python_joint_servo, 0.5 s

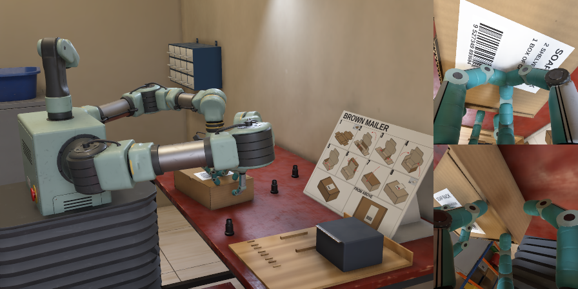R joints 100 36 -99 103 -88 66 11, 496 -43 82, 2 51 -86, -84 -46 -29, 54, tips 0 -35 147, 30 17 147, -31 17 146. L joints 97 22 -91 93 -116 105 86, 512 57 74, 1 -7 -100, 67 74 -4, 0, tips 0 7 132, 5 -3 133, -6 -3 133. Torso joints 182. Base. Camera -215 -1323 604, 45 85 -26, 88 -47 -3
right.servo_j([1.744, 0.625, -1.730, 1.800, -1.536, 1.156, 0.193])
right.gripper.move(0.054)
right.move_thumb(0.000, -0.035, 0.147)
right.move_index(0.030, 0.017, 0.147)
right.move_middle(-0.031, 0.017, 0.146)
left.servo_j([1.700, 0.388, -1.592, 1.627, -2.025, 1.838, 1.499])
left.gripper.move(0.000)
left.move_thumb(0.000, 0.007, 0.132)
left.move_index(0.005, -0.003, 0.133)
left.move_middle(-0.006, -0.003, 0.133)
torso.move(0.182)
base.move(0.000, 0.000, 0.000)

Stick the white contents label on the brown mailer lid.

right.servo_j([1.741, 0.620, -1.743, 1.807, -1.559, 1.148, 0.207])
right.gripper.move(0.053)
right.move_index(0.029, 0.017, 0.146)
right.move_middle(-0.022, 0.026, 0.147)
left.servo_j([1.682, 0.439, -1.566, 1.829, -2.039, 1.846, 1.648])
left.move_thumb(0.000, -0.001, 0.128)
left.move_index(-0.005, 0.004, 0.125)
left.move_middle(0.006, 0.004, 0.125)
